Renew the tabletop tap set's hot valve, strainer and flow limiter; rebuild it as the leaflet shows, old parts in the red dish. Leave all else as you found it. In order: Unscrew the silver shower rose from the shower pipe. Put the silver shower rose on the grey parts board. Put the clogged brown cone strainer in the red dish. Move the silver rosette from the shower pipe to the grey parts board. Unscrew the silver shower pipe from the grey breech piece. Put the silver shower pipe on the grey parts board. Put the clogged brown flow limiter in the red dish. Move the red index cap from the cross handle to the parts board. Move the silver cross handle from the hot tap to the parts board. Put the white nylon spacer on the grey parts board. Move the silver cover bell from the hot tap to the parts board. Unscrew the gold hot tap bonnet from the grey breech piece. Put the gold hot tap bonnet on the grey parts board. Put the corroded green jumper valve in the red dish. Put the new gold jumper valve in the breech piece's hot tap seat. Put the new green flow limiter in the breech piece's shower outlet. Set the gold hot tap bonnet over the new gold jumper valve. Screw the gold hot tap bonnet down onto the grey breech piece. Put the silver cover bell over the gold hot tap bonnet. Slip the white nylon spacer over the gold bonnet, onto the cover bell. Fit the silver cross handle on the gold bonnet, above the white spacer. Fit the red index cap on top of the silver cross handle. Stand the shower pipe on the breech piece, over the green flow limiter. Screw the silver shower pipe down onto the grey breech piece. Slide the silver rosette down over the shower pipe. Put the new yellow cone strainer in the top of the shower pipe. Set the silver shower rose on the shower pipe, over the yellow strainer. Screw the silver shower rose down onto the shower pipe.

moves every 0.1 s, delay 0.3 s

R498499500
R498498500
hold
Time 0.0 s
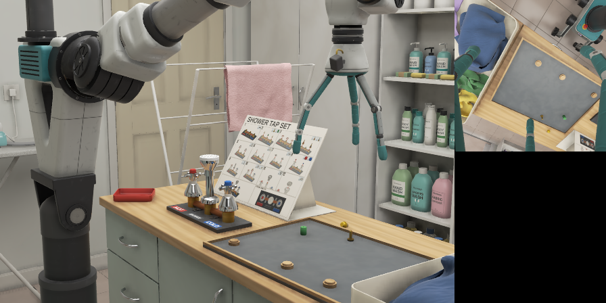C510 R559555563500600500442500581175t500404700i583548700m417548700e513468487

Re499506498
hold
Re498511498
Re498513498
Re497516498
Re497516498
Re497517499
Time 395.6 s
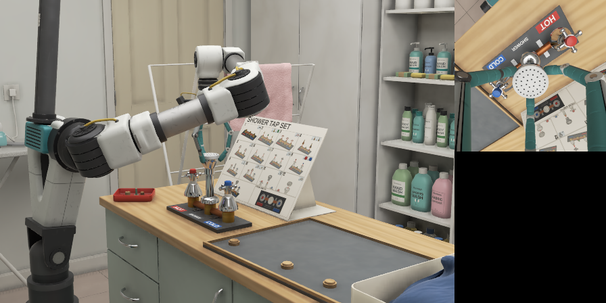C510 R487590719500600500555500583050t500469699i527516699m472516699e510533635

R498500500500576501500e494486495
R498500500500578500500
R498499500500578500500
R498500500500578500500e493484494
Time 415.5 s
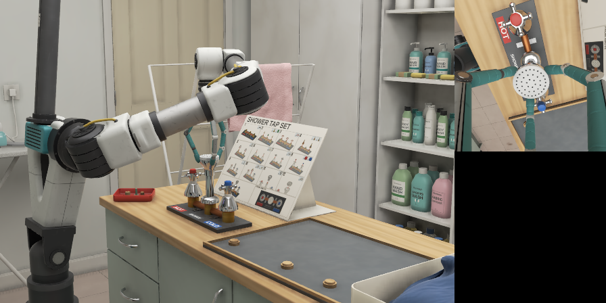C510 R487591719500600500597500478050t500470699i528516699m472516699e509531634

R499498499499578500500e492482495
R498498499500578500500
R498499499500578500500
R498499499500578500500e491483495
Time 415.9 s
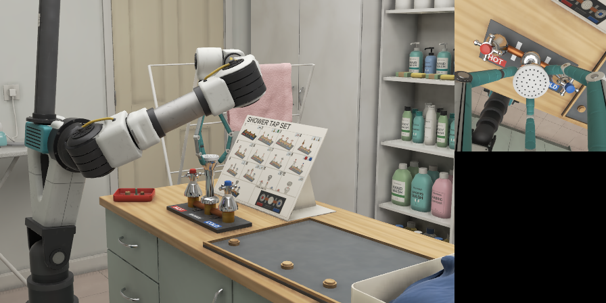C510 R487591719500600500539500408050t500470699i528516699m472516699e507527633

R498499499500578500500
R497499499500578500500
R497499499500578500500
R497498499500578500500e488481497
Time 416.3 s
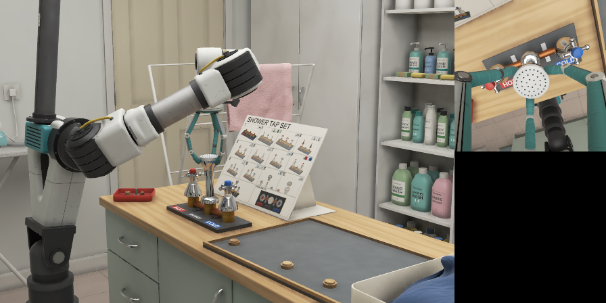C510 R488591719500600500458500409050t500470699i528516699m472516699e505521632

R497498499500579500500
R497499500500577500500
R497499500500571501500e487481499
R497499500500562501500
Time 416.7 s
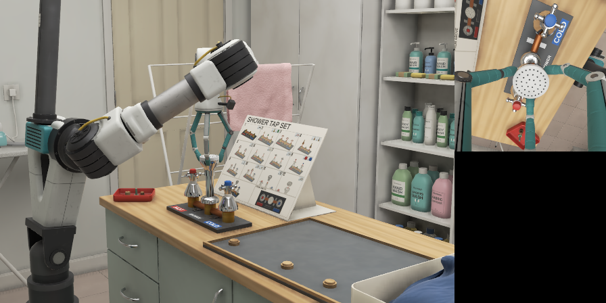C510 R488591719500600500404500471050t500470699i528516699m472516699e501515631

R497498500500549500500
R496498500500537500500i474489492m523484492
R496498500500526500500
R496498500500518500500t500519495i473491492m521482492
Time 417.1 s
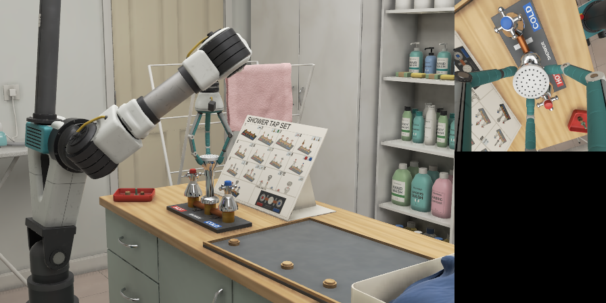C510 R488591719500600500411500546050t500470699i529515699m473517699e497509631

hold
Ri471494492m520480493
Ri470495492m519478493
hold
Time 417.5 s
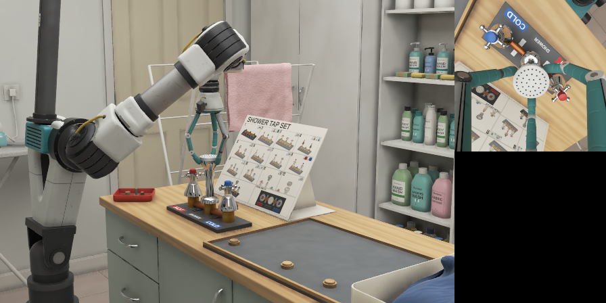C510 R488591719500600500432500573051t500469699i530513699m474519699e495506631

Ri470497492m518477492
hold
Rt500515497i477497495m516485495
Rt500505499i492499499m505494499
Rt500499500i501500500m499500500
Rt500499500i501501500m499500500
Rt500499500i502502500m499501500
Rt500499500i502502500m498501500
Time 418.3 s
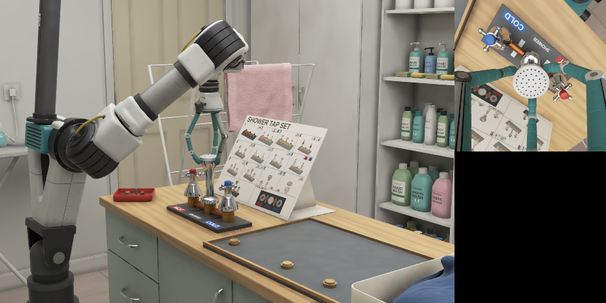C510 R488591719500600500434500576053t500468699i531513699m474520699e494506631

Rt500495500i504503500m495502500
Rt500493500i503504500m494501500
Rt500495500i502504500m495500500
Ri501503500m497499500
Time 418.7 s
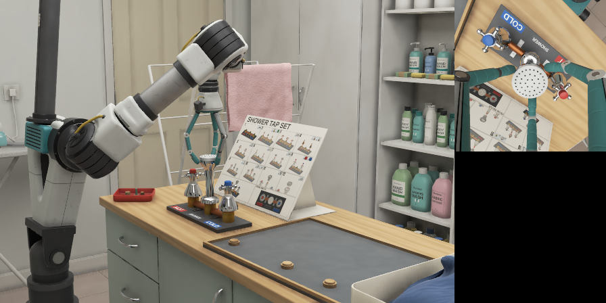C510 R487591719500600500435500576058t500465700i533515699m471521699e494505631

R499493500i500502500
R499486500m499499500
R498476500
R498469500t500497500i503502500m497501500
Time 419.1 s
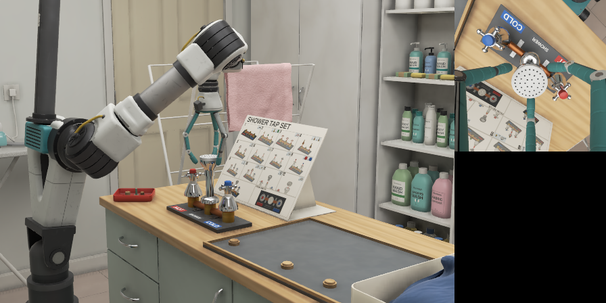C510 R487591719500600500435500576068t500459699i535519699m466521699e494505631

R495464496500496500500t500492500i508505500m492504500
R490462489500490500500t500487500i512507500m488507500
R481462477500480500500t500488500i511507500m489506500
R473464465500471500500
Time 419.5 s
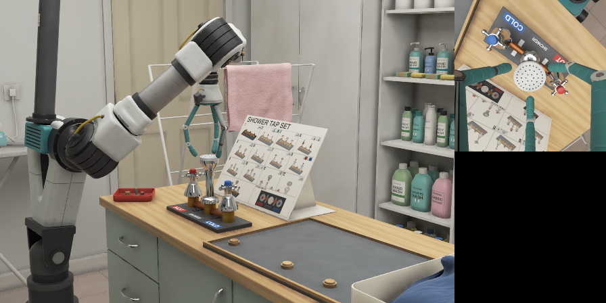C510 R487584719500600500435500576072t500457699i536521699m464521699e493504630

R467471457500464500500e498501461
R466481454500461500500i501500500
R471493461499467500500
R478501472499475500500
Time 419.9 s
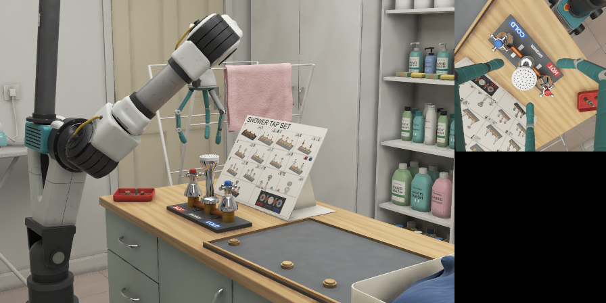C510 R482573712500600501420500561099t500444700i549528699m452528699e491502624

R487504484
hold
hold
R497500500
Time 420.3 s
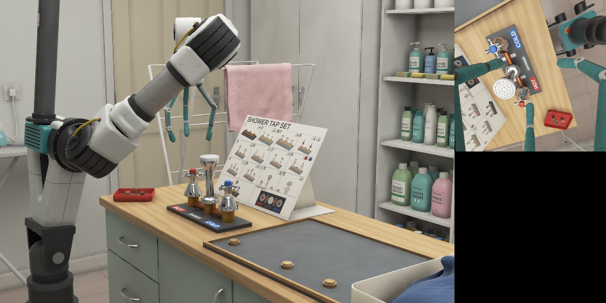C510 R474570700500600501405500530100t500444700i549528699m451528699e491504614

hold
hold
hold
hold
hold
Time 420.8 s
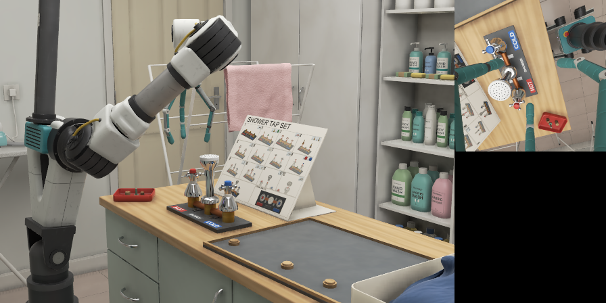C510 R473571699500600500404500527100t500444700i549528699m451528699e492504612

hold
hold
hold
hold
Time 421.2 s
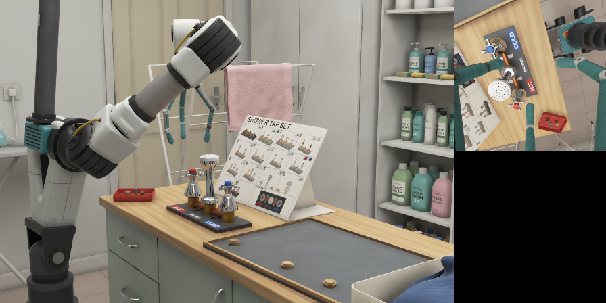C510 R473571699500600500404500527100t500444700i549528699m451528699e492504613

hold
hold
hold
hold
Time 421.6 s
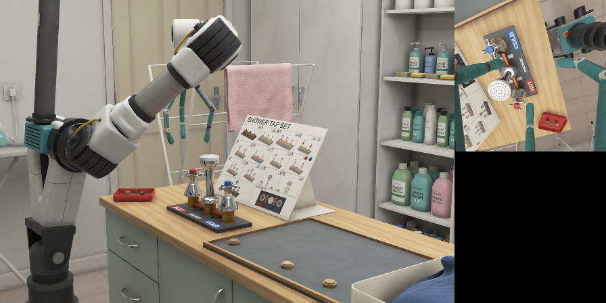C510 R473571699500600500404500527100t500444700i549528699m451528699e492504613

done
